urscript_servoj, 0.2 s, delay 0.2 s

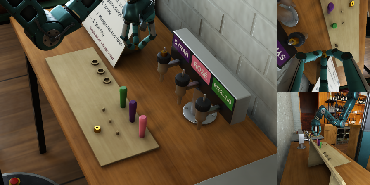R joints -53 22 103 -33 -99 -136, 386 310 196, -1 0 -100, -100 7 1, 13, tips 0 -14 151, 15 8 152, -12 7 151. Torso joints 777. Base. Camera 709 -799 1010, -20 72 -66, 95 30 4
servoj([-0.9249, 0.3798, 1.7996, -0.5698, -1.7255, -2.3734])
rq_move(232)
set_thumb([0.000, -0.014, 0.151])
set_index([0.015, 0.008, 0.152])
set_middle([-0.012, 0.007, 0.151])
set_torso([0.777])
set_base([0.000, 0.000, 0.0000])

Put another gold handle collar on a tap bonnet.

servoj([-0.7150, 0.5083, 1.7107, -0.5292, -1.7127, -2.4623])
rq_move(254)
set_thumb([0.000, -0.005, 0.147])
set_index([0.004, 0.002, 0.147])
set_middle([-0.002, -0.002, 0.145])
